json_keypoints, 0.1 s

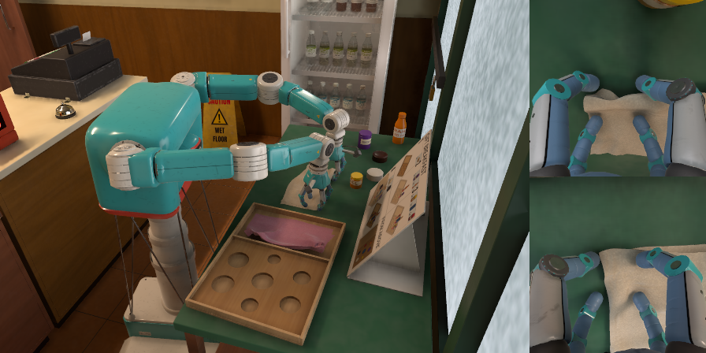R 544 -24 13, -3 1 -100, -45 89 2, 53, tips 0 -33 123, 33 0 123, 0 34 123, -33 0 123. L 598 152 13, -4 1 -100, 46 -89 -3, 53, tips 0 33 123, 34 0 123, 0 -33 123, -34 0 124. Base. Camera 520 -1123 841, -11 83 -55, 99 11 -3
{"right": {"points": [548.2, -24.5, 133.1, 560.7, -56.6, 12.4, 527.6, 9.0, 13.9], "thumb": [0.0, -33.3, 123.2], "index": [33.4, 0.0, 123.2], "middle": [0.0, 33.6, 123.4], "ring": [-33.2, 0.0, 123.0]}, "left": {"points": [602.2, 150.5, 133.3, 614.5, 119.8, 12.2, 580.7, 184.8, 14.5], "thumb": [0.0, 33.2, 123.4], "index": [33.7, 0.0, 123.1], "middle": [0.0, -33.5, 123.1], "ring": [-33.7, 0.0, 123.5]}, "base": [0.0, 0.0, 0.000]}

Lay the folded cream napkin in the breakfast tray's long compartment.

{"right": {"points": [548.9, -25.0, 131.2, 558.7, -53.1, 10.7, 529.9, 4.1, 12.0], "thumb": [0.0, -29.2, 123.2], "index": [28.4, 0.0, 123.2], "middle": [0.0, 29.3, 123.3], "ring": [-28.2, 0.0, 123.0]}, "left": {"points": [602.2, 150.4, 130.4, 611.0, 124.7, 9.3, 582.1, 180.6, 11.7], "thumb": [0.0, 27.2, 123.4], "index": [28.9, 0.0, 123.1], "middle": [0.0, -29.1, 123.1], "ring": [-28.5, 0.0, 123.5]}, "base": [-0.1, 0.0, 0.000]}
